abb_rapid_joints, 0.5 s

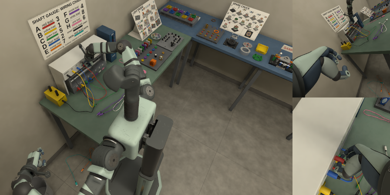R joints 131 33 21 77 38 -25 76, 631 -361 1078, 58 48 -66, -17 -72 -67, 4, tips 13 27 90, 15 50 92, 6 38 53, -9 36 47. L joints 148 101 49 117 59 -32 -98, 393 302 1100, 4 -41 -91, -67 67 -33, 14, tips 14 -21 90, 14 -58 92, 5 -37 62, -8 -34 56. Torso joints 807. Base. Camera -157 462 2106, 19 -59 -79, -91 -40 8
T_ROB_R: MoveAbsJ [130.9,33.1,21.4,76.9,37.7,-24.8,76.4], vmax, fine, tool0;
T_ROB_R: g_MoveTo 4.5;
T_ROB_R: Set_thumb [12.9,26.7,89.6];
T_ROB_R: Set_index [15.0,50.0,92.1];
T_ROB_R: Set_middle [5.7,37.6,53.0];
T_ROB_R: Set_ring [-8.5,35.7,47.2];
T_ROB_L: MoveAbsJ [148.3,101.0,49.2,116.7,58.6,-32.1,-97.9], vmax, fine, tool0;
T_ROB_L: g_MoveTo 13.7;
T_ROB_L: Set_thumb [14.2,-21.1,90.3];
T_ROB_L: Set_index [14.1,-58.1,91.6];
T_ROB_L: Set_middle [4.6,-36.7,62.3];
T_ROB_L: Set_ring [-8.2,-33.6,55.6];
Set_torso [806.7];
Set_base [0.0,0.0,0.0];

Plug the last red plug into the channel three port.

T_ROB_R: MoveAbsJ [131.0,33.1,21.4,77.1,37.8,-24.8,76.4], vmax, fine, tool0;
T_ROB_R: g_MoveTo 16.6;
T_ROB_R: Set_thumb [13.4,18.7,90.1];
T_ROB_R: Set_index [14.0,59.1,90.7];
T_ROB_R: Set_middle [5.7,36.5,59.4];
T_ROB_R: Set_ring [-8.5,34.0,51.9];
T_ROB_L: MoveAbsJ [148.3,101.3,49.4,116.8,58.9,-32.1,-98.0], vmax, fine, tool0;
T_ROB_L: g_MoveTo 13.3;
T_ROB_L: Set_thumb [14.3,-21.0,90.3];
T_ROB_L: Set_index [13.9,-58.0,91.2];
T_ROB_L: Set_middle [4.6,-36.9,62.5];
T_ROB_L: Set_ring [-8.2,-33.3,55.6];
Set_base [-0.1,0.0,0.0];
